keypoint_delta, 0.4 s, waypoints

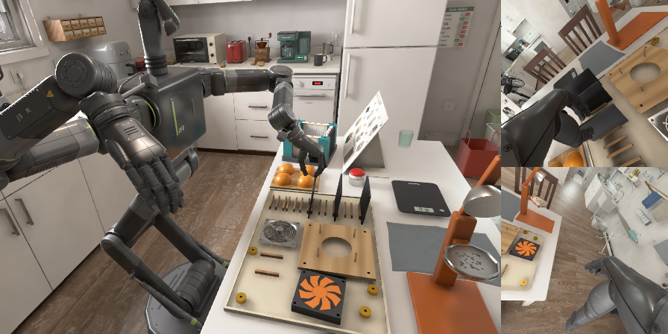R -185 293 467, 0 100 0, 78 0 -63, 96, tips 15 -12 123, 21 106 124, 4 106 125, -13 107 122, -28 104 102. L 182 543 944, 0 100 0, -97 0 26, 19, tips 15 -29 125, 24 -64 125, 6 -63 125, -10 -40 66, -21 -39 60. Base. Camera 1452, -3 47 88, 100 6 0

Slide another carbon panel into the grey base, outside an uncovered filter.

R500500500 L514526500503500498495500502t500500500i500500500m500500500r500500500l500500500 B500500500
